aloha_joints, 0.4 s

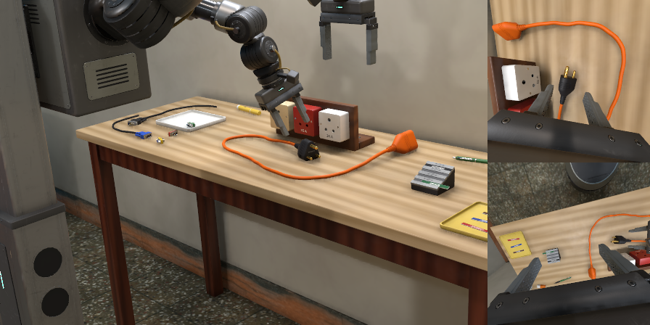R joints -44 143 36 104 -60 29 148, 516 -366 318, 0 0 -100, 0 100 0, 110. L joints 88 -10 -113 64 -51 -5 -122, 610 -102 101, 29 -24 -93, -90 26 -35, 57. Torso joints 786. Camera -653 -1338 613, 62 71 -32, 73 -68 -8
[1.537, -0.174, -1.976, 1.109, -0.883, -0.087, -2.124, 0.52, -0.767, 2.500, 0.634, 1.813, -1.051, 0.510, 2.577, 1.00, 0.786]

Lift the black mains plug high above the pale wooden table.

[1.484, -0.209, -2.014, 0.995, -0.838, -0.060, -2.180, 0.52, -0.767, 2.500, 0.633, 1.812, -1.051, 0.510, 2.576, 1.00, 0.786]
